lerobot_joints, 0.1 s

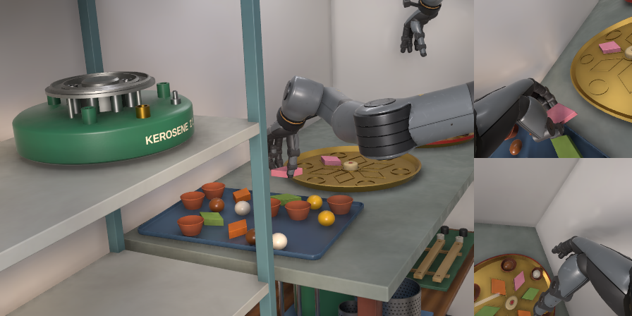R joints 68 79 -42 64 -117 82 -142, 657 -489 248, -1 1 -100, 77 -64 -2, 96, tips 17 -13 122, 29 106 123, 6 107 125, -18 107 121. L joints 55 67 -58 104 61 -55 36, 656 207 73, 1 1 -100, -95 32 0, 35, tips 17 -20 124, 26 -71 125, 6 -72 124, -13 -42 60. Torso joints 606. Base. Camera -270 1459 568, 62 -73 -29, -77 -63 -7
{"right_j1.pos": 68.1, "right_j2.pos": 79.0, "right_j3.pos": -42.4, "right_j4.pos": 63.9, "right_j5.pos": -116.9, "right_j6.pos": 82.2, "right_j7.pos": -142.5, "right_grip.pos": 100, "right_thumb_x.pos": 16.8, "right_thumb_y.pos": -12.7, "right_thumb_z.pos": 121.9, "right_index_x.pos": 29.1, "right_index_y.pos": 106.0, "right_index_z.pos": 123.5, "right_middle_x.pos": 5.6, "right_middle_y.pos": 107.0, "right_middle_z.pos": 124.6, "right_ring_x.pos": -18.0, "right_ring_y.pos": 106.8, "right_ring_z.pos": 121.1, "left_j1.pos": 55.5, "left_j2.pos": 67.0, "left_j3.pos": -57.9, "left_j4.pos": 104.2, "left_j5.pos": 60.7, "left_j6.pos": -54.9, "left_j7.pos": 35.7, "left_grip.pos": 36, "left_thumb_x.pos": 16.9, "left_thumb_y.pos": -20.4, "left_thumb_z.pos": 123.7, "left_index_x.pos": 25.8, "left_index_y.pos": -71.4, "left_index_z.pos": 124.6, "left_middle_x.pos": 5.6, "left_middle_y.pos": -71.7, "left_middle_z.pos": 124.3, "left_ring_x.pos": -13.4, "left_ring_y.pos": -41.9, "left_ring_z.pos": 60.0, "t1.pos": 606.2, "forward.pos": 0.0, "left.pos": 0.0, "turn_left.pos": 0.0}

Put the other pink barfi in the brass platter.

{"right_j1.pos": 68.1, "right_j2.pos": 79.0, "right_j3.pos": -42.4, "right_j4.pos": 63.9, "right_j5.pos": -116.9, "right_j6.pos": 82.2, "right_j7.pos": -142.5, "right_grip.pos": 100, "right_thumb_x.pos": 16.8, "right_thumb_y.pos": -12.7, "right_thumb_z.pos": 121.9, "right_index_x.pos": 29.1, "right_index_y.pos": 105.9, "right_index_z.pos": 123.5, "right_middle_x.pos": 5.6, "right_middle_y.pos": 107.0, "right_middle_z.pos": 124.6, "right_ring_x.pos": -18.0, "right_ring_y.pos": 106.8, "right_ring_z.pos": 121.1, "left_j1.pos": 56.1, "left_j2.pos": 65.2, "left_j3.pos": -58.0, "left_j4.pos": 107.3, "left_j5.pos": 63.2, "left_j6.pos": -54.4, "left_j7.pos": 29.6, "left_grip.pos": 21, "left_thumb_x.pos": 16.9, "left_thumb_y.pos": -25.6, "left_thumb_z.pos": 122.5, "left_index_x.pos": 25.8, "left_index_y.pos": -68.9, "left_index_z.pos": 124.3, "left_middle_x.pos": 5.6, "left_middle_y.pos": -69.8, "left_middle_z.pos": 123.8, "left_ring_x.pos": -13.2, "left_ring_y.pos": -41.2, "left_ring_z.pos": 60.8, "t1.pos": 606.1, "forward.pos": 0.0, "left.pos": 0.0, "turn_left.pos": 0.0}
